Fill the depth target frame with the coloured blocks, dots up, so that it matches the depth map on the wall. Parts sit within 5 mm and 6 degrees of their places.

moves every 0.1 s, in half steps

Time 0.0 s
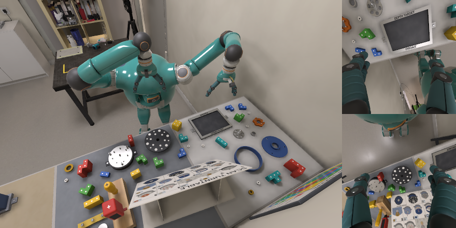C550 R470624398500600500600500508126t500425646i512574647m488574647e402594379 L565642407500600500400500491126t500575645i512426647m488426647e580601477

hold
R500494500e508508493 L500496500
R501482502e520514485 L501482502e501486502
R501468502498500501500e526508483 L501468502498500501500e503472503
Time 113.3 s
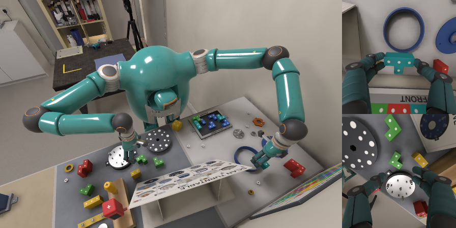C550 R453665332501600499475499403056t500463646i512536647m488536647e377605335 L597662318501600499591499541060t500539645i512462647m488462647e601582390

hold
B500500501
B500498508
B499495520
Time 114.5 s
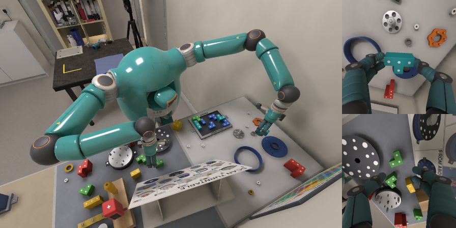C550 R476665326501600499511499401056t500463646i512536647m488536647e404605303 L615662365501600500571499571060t500539645i512462647m488462647e594582433

B499486559
B499489548
B499492535
B499496520
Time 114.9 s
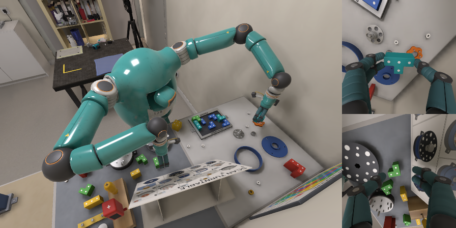C550 R485665326501600500525499403056t500463646i512536647m488536647e417605293 L618662385501600500560499580060t500539645i512462647m488462647e587582449

hold
hold
hold
hold
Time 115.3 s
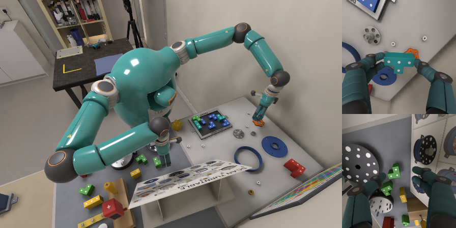C550 R486665327501600500526499404056t500463646i512536647m488536647e419605292 L618662387501600500559499581060t500539645i512462647m488462647e586582451

hold
L487500500500516500500
L474500498500536500500
L461498496500558500500
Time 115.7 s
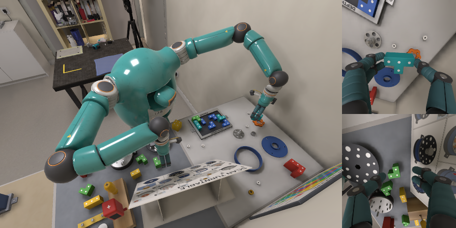C550 R486665327501600500526499404056t500463646i512536647m488536647e419605292 L615662386501600500568499573060t500539645i512462647m488462647e586582452

L454498494500574500500
L454500496500584500500
L457500497500590500500
L459500497501592502500e499498504
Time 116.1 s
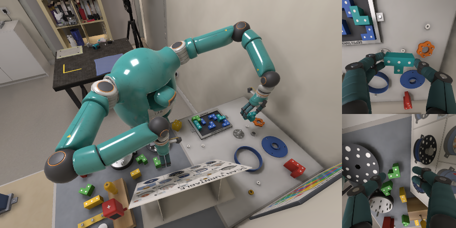C550 R486665327501600500526499404056t500463646i512536647m488536647e419605292 L606662386501600500598499521060t500539645i512462647m488462647e586582454

L461500496501592502500e499498504
L463500496500592500500e499500504
L463500497500592500500e500502506
L465498497500592500500e500500506
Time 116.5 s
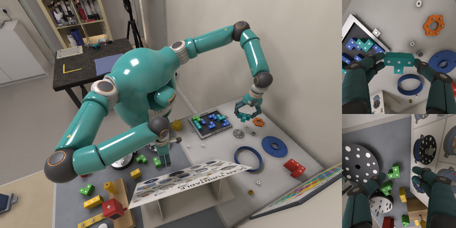C550 R486664327501600499526499404056t500463646i512536647m488536647e419604292 L598662385501600500589499455060t500539645i512462647m488462647e586582455

L465502497500592500500e502504499
L465500497500592500500e501502502
L465498497500594500500e500502500
L465500497500594500500e501504497
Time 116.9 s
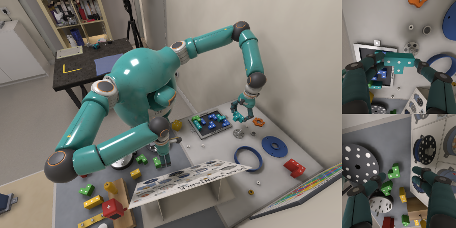C550 R486665327501600499526499404056t500463646i512536647m488536647e419604292 L590662384501600500540499408060t500539645i512462647m488462647e586582456

L463502497501592502500e501502497
L463500496501592502500
L463498496500592500500
L461502496500592500500
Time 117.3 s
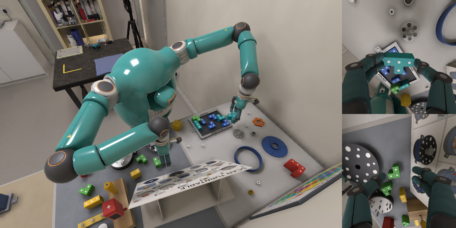C550 R486665327501600500526499404056t500463646i512536647m488536647e419605292 L582662383501600500472500404060t500539645i512462647m488462647e586583455

L458502495500590500500
L454506494500590500500e500500487
L452514495500586500500e501502483
L454534494500566500500e503510478
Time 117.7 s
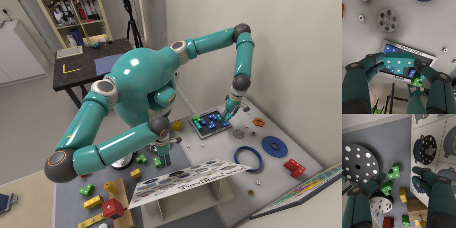C550 R486665327501600500526499404056t500463646i512536647m488536647e419605292 L573664382501600500419501441060t500539645i512462647m488462647e586584452

L461552496501544502500
L478548499501522502500
L492538501
L498524501
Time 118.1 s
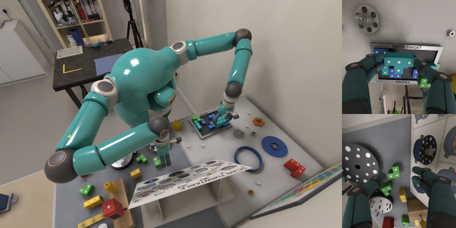C550 R486665327501600500526499404056t500463646i512536647m488536647e419605292 L568674381501600501409501459060t500539645i512462647m488462647e588588447

L500514500
hold
hold
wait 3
L500504500499502498500
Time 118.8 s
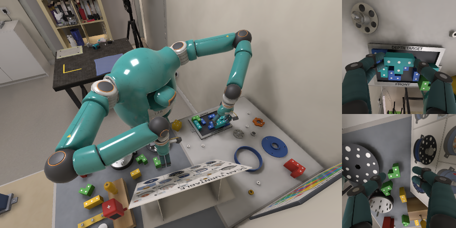C550 R486665327501600500526499404056t500463646i512536647m488536647e419605292 L568676381501600501409501459060t500539645i512462647m488462647e588589447

L499508498501504497500
L499510498
L500510500
L501516502
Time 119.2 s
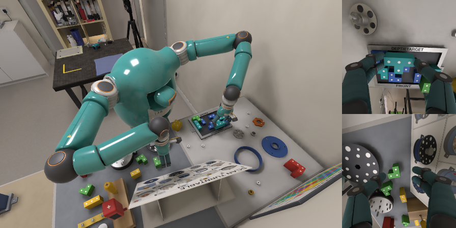C550 R486665327501600500526499404056t500463646i512536647m488536647e419605292 L568678381502600501408502460060t500539645i512462647m488462647e588590446

L499522503
L500520500
L499514498
L499508498
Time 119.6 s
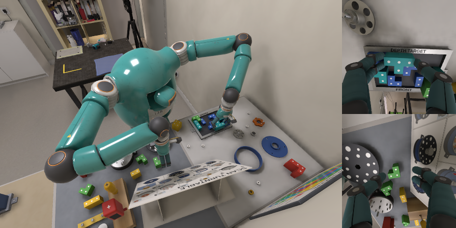C550 R486665327501600500526499404056t500463646i512536647m488536647e419605292 L568681381502600501408502460060t500539645i512462647m488462647e588592445

L500506500
hold
hold
hold
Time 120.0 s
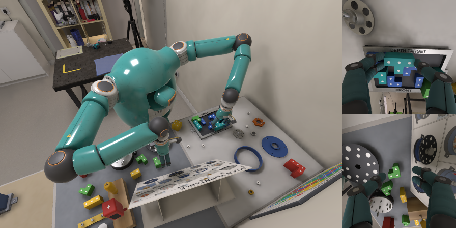C550 R486665327501600500526499404056t500463646i512536647m488536647e419605292 L568682381502600501408502460060t500539645i512462647m488462647e588592445

R500474500500506500500 L502506499t500494500i500505500m500505500
R500444500500512500500 Lt500500501i500500501m500500501
R502412499500518500500 Lt500502500i500498500m500498500
R502392499500526500500 L500500500t500502500i500497500m500497500
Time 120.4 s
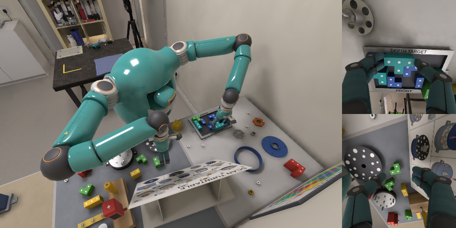C550 R486654327501600500519499402056t500463646i512536647m488536647e418600293 L568683381502600501408502460063t500541646i512461647m488461647e588593445

R497380499500532500500 L500476500499500498500t500503499i500496499m500496499
R489382497500536500500e490438514 L502454506t500505500i500495500m500495500
R460400488500538500500e458446518 L509436527e493462542
R429428477501540502500e419462523 L521428550
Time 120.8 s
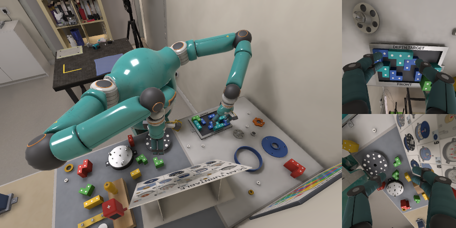C550 R482630326502600499493499400057t500463646i512536647m488536647e414587296 L569674384503600501408503460072t500545646i512456647m488456647e588588449

R405460468501542502500 L532446578501500502500t500501500
R393486464501544502500 L538474597501500502500
R391500463501546502500 L540490601499500503500
R391502463500548500500 L539492592
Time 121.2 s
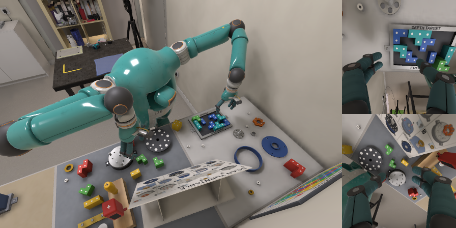C550 R461625318501600499461500408057t500463646i512536647m488536647e388584305 L576666402501600500408501460074t500546646i512455647m488455647e584585473

R391500463500548500500 L530494570
R393500462499548503500 L520496546
R393500462499548503500 L510498524
R393500462500548500500e425496599
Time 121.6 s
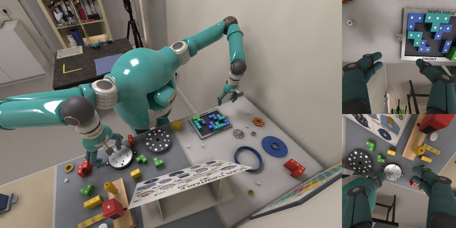C550 R437625310501600499431500428057t500463646i512536647m488536647e365581325 L581665414501600500408501460074t500546646i512455647m488455647e580586485

R391500463500548500500e439498596
R391500463501548502500e454496589
R391500463499546503500e466494581
R393506464499546503500e473498570
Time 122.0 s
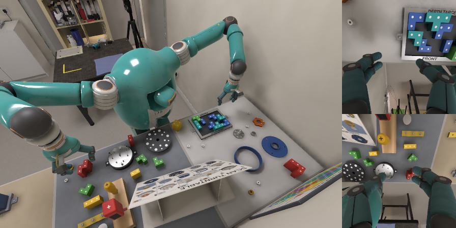C550 R414625301501600499410500456057t500463646i512536647m488536647e354581345 L581665414501600500408501460074t500546646i512455647m488455647e580586485

R403528467498544501500
R417558471501542502500
R449588481501540502500
R480608490499540503500
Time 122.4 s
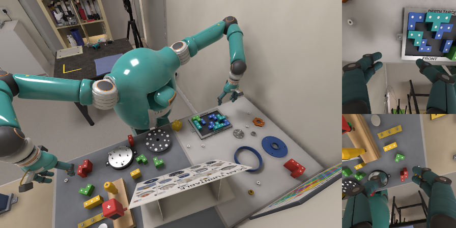C550 R397637295501600500401501487057t500463646i512536647m488536647e351580355 L581665414501600500408501460074t500546646i512455647m488455647e580586485

R495620497498538501500e502500493
R500622500498534501500e504504480
R501616502498528501500e507502470
R501604502498522501500e511500465
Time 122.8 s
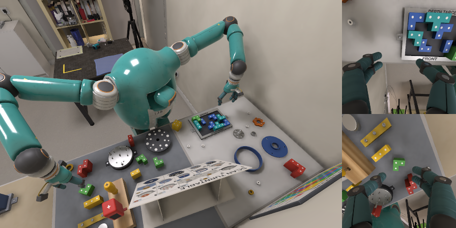C550 R396662295500600500401500513057t500463646i512536647m488536647e352580350 L581665414501600500408501460074t500546646i512455647m488455647e580586485

R502576499498514501500e509502470
R502548499 L500502500
R500524500
R500512500
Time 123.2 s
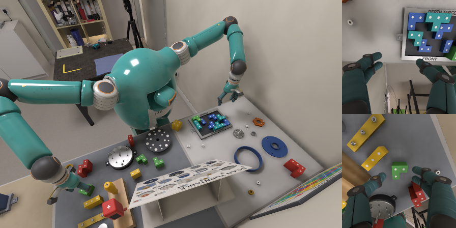C550 R397675294499600499402500519057t500463646i512536647m488536647e354580345 L581665414501600500408501460074t500546646i512455647m488455647e580586485

R500506500
hold
hold
hold
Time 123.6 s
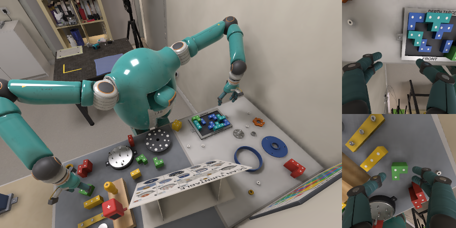C550 R397675294499600499402500519057t500463646i512536647m488536647e354580345 L581665414501600500408501460074t500546646i512455647m488455647e580586485

R497514499500504500500t500503500i500498500m500498500
R497530499499508498500t500506499i500495499m500495499
R499532498499508498500t500502500i500498500m500498500
R500526500t500499500
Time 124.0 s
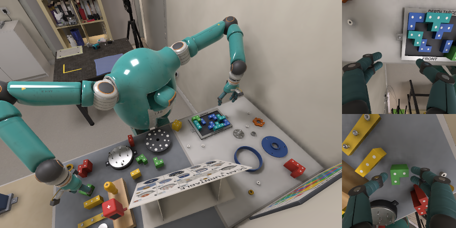C550 R397681294500600499403501523050t500466645i512534646m488533646e355580342 L581665414501600500408501460074t500546646i512455647m488455647e580586485

R500516500
R500510500m500501500
hold
hold
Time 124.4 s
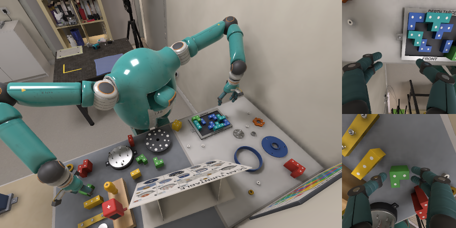C550 R396683294500600499403501523053t500464646i512534647m488535647e356581341 L581665414501600500408501460074t500546646i512455647m488455647e580586485

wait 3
R500504500t500505500i500495500m500495500
R499508503
Rt500505500i500495500m500495500
R500502500t500505500i500495500m500495500
